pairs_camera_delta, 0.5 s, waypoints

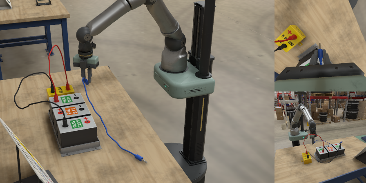R -241 -55 1880, -1 89 45, 98 10 -18, 16. Base. Camera 1824, 0 -89 -46

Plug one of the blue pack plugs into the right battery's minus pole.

position x=-31 y=+8 z=-68 rotation rx=-29.6 ry=+10.4 rz=+18.1 grip=-16 | base forward=+0 left=+0 turn_left=+0.0
